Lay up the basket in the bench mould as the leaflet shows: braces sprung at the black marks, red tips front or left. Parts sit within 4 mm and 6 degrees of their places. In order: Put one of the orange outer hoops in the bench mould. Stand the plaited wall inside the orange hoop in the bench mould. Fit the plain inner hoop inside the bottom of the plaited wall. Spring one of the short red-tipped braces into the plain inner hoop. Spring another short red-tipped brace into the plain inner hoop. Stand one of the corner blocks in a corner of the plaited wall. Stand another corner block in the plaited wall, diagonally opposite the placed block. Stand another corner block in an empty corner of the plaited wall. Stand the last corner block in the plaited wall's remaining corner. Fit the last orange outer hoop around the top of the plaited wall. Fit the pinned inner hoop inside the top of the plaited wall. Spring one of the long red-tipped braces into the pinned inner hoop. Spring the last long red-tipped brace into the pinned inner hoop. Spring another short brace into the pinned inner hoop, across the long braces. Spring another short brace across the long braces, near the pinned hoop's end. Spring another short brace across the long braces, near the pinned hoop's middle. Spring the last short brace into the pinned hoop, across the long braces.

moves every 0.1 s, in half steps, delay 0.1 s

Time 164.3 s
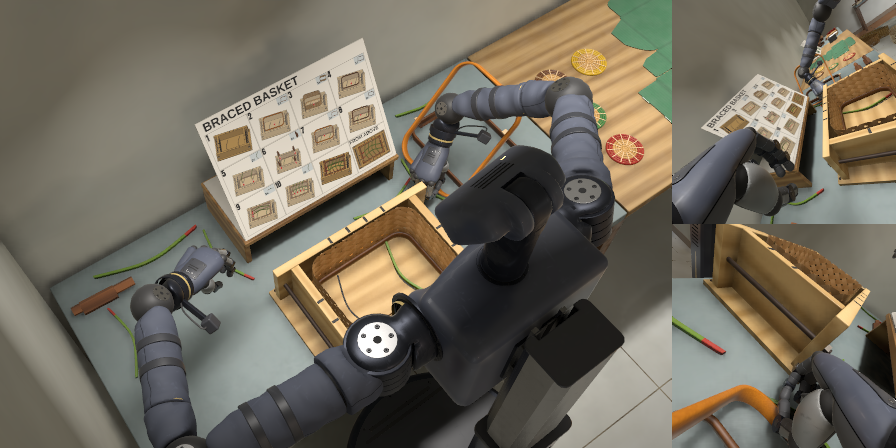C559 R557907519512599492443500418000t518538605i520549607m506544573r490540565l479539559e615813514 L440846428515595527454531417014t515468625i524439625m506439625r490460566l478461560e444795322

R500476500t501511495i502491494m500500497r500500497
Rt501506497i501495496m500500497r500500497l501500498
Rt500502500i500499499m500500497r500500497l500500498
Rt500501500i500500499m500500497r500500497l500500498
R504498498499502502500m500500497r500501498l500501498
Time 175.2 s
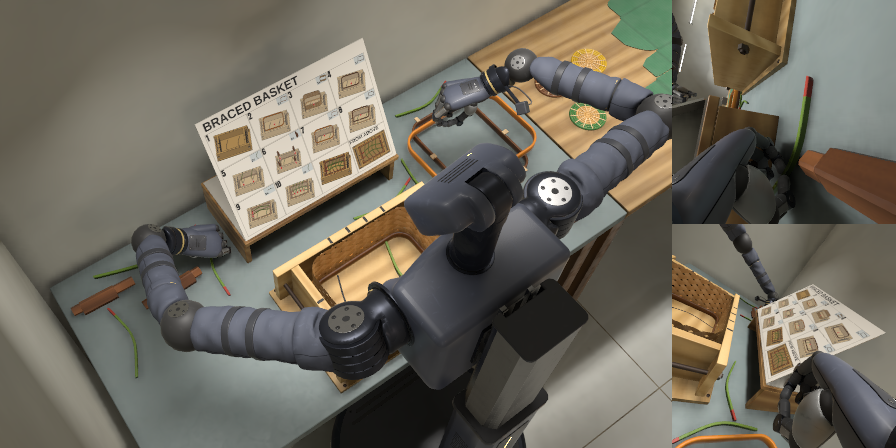C559 R558861534469595494407469481000t517538606i519550607m507544568r490542560l479540554e657810500 L422912481501587550400500502000t517462606i519446607m506457571r490460562l479461556e428836398

L472460481t502489494i502510494m500500497r500500497l500500498
L474460482t502493496i501506496m500500497l500500498
L484464488m500500497r500499497l500500498
L493478496m500500497l500499498
hold
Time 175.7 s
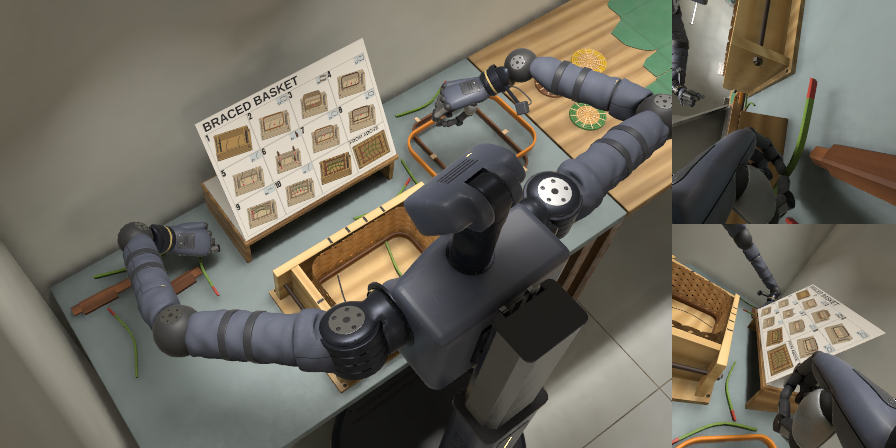C559 R558861534469595494407469481000t517538606i519550607m507544568r490542560l479540554e657810500 L417903477501587550400500502000t517462606i519446607m507457566r490460558l479461553e425832393

hold
Lm500499499r500499499l500499499
Ll502502502
Lm500499499
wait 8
L479488485
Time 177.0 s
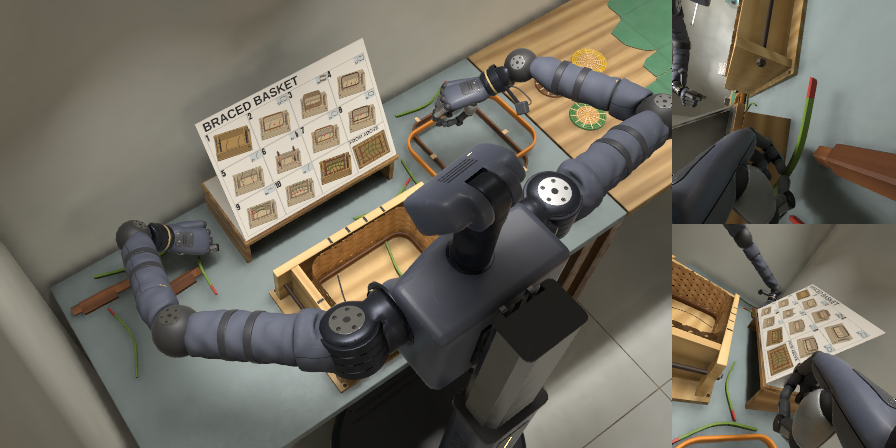C559 R558861534469595494407469481000t517538606i519550607m507544568r490542560l479540554e657810500 L417902478501587550400500502000t517462606i519446607m507455563r491459557l480462553e425831393

L462478467
L464472443e487480459
L487474426499500497500e487474433
L517480419498500496500e491472410
L545488419
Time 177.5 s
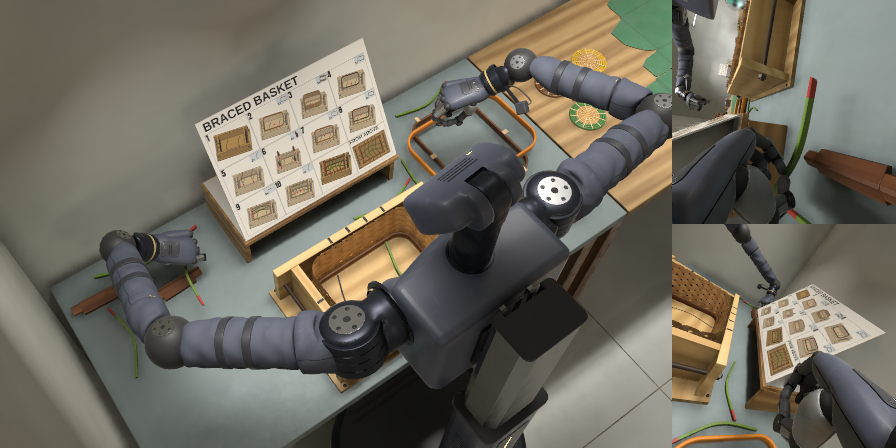C559 R558861535469595494407469481000t517538606i519550607m507544568r490542560l479540554e657810500 L411897466502587550400501502000t517462606i519446607m507455563r491459557l480462553e423827384

L559494423499500497500
L564496426498500496500
L565498427
L564502429498500496500
L562506433499500495500
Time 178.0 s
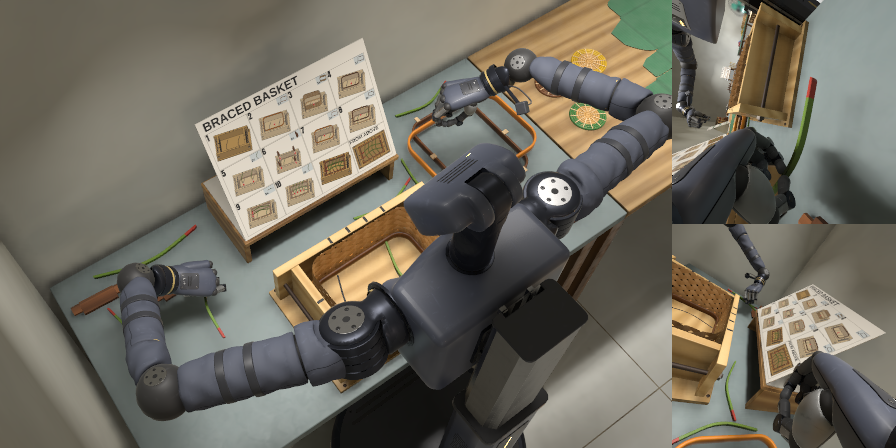C559 R558861534469595494407469481000t517538606i519550607m507544568r490542560l479540554e657810500 L426895446503588548400503502000t517462606i519446607m507455563r491459557l480462553e425822359

L556512438
L540524457
L521532478e502496492
L507524493
L501508498
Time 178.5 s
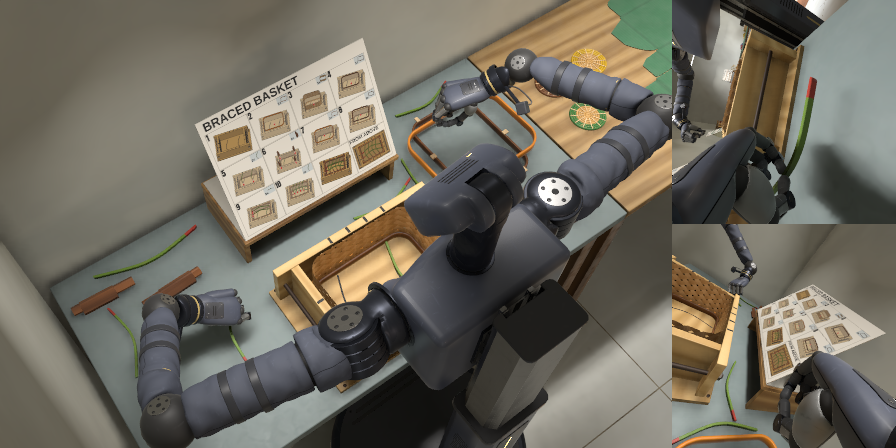C559 R558861534469595494407469481000t517538606i519550607m507544568r490542560l479540554e657810500 L439900433505588548400505502000t517462606i519446607m507455563r491459557l480462553e428819348

hold
hold
L500534500498502499500
L499564502
L499560502
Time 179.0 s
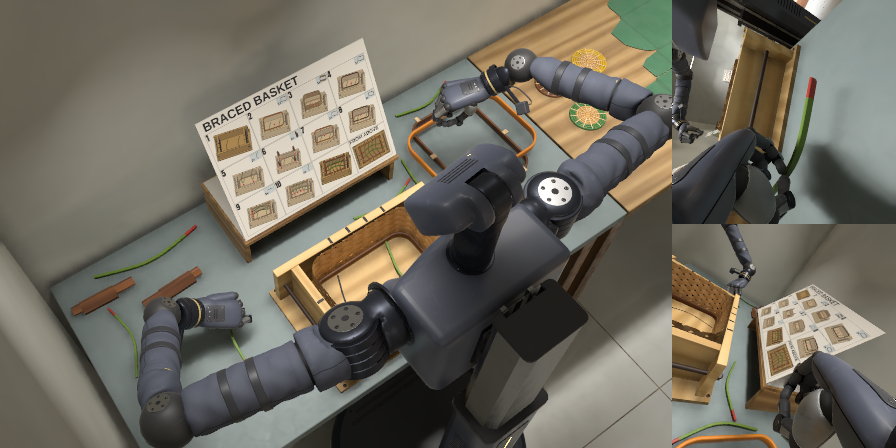C559 R558861534469595494407469481000t517538606i519550607m507544568r490542560l479540554e657810500 L439903432506588547400505502000t517462606i519446607m507455563r491459557l480462553e428821349

L499536502
L501516498
hold
Ll499501501
hold
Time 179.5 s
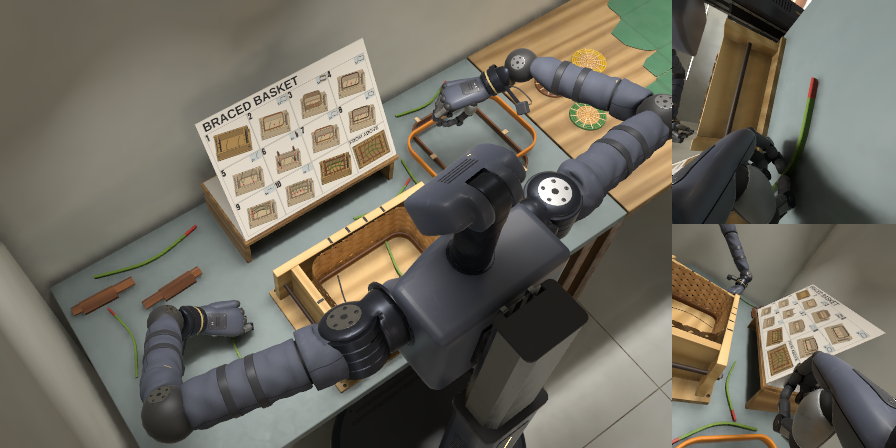C559 R558861534469595494407469481000t517538606i519550607m507544568r490542560l479540554e657810500 L439912433506588547400506503000t517462605i519446607m507455563r491459557l480462553e427824353

Lt501495497i501505497l500500501
Lt500498499i500502499l501499500
Lt500501500i500499500l501499499
Lt500502500i500498500
Lt500504501i500496500
Lt500505502i499495501
Lt500508501i498491501m500501505r500501504l500500502
Lt501509502i498491501m500502507l500499504
